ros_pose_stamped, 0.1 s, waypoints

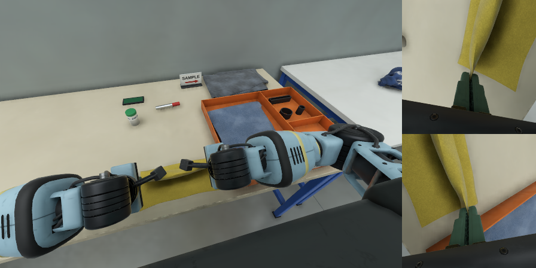R 433 -114 72, 56 -1 -83, 83 -1 56, 2. L 426 115 72, 56 1 -83, -83 -1 -56, 2. Base. Head -14 48. Camera 177 -19 519, 65 -16 -74, -24 -97 0
right_pose: {position: {x: 0.4327, y: -0.1143, z: 0.0717}, orientation: {x: 0.679, y: 0.673, z: 0.205, w: 0.210}}
right_gripper: {position: 0.0024}
left_pose: {position: {x: 0.4255, y: 0.1146, z: 0.0721}, orientation: {x: -0.681, y: 0.671, z: -0.206, w: 0.209}}
left_gripper: {position: 0.0024}
base: {forward: 0.0000, left: 0.0000, turn_left: 0.000}
head: {pan: -0.245, tilt: 0.839}

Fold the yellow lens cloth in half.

right_pose: {position: {x: 0.4088, y: -0.1151, z: 0.0455}, orientation: {x: 0.675, y: 0.668, z: 0.221, w: 0.224}}
right_gripper: {position: 0.0014}
left_pose: {position: {x: 0.4013, y: 0.1143, z: 0.0461}, orientation: {x: -0.676, y: 0.666, z: -0.221, w: 0.225}}
left_gripper: {position: 0.0004}
base: {forward: -0.0001, left: 0.0000, turn_left: 0.000}
head: {pan: -0.258, tilt: 0.840}
